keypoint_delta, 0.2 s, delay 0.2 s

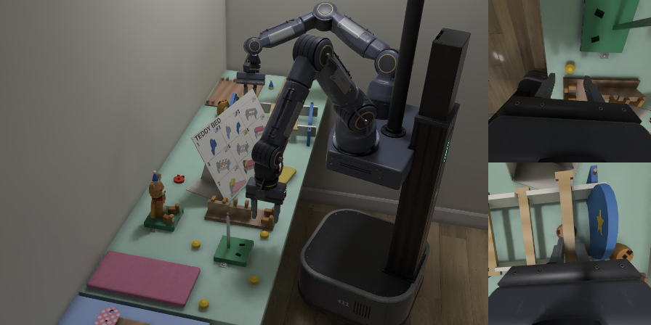R 22 1101 2021, -6 91 -42, -99 0 15, 20. L 65 1107 1323, 0 100 -1, -95 0 31, 56. Base. Camera 1191, 0 57 82, 100 0 0

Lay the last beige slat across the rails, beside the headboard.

R502515511478492488517492483 L500500500 B500500500
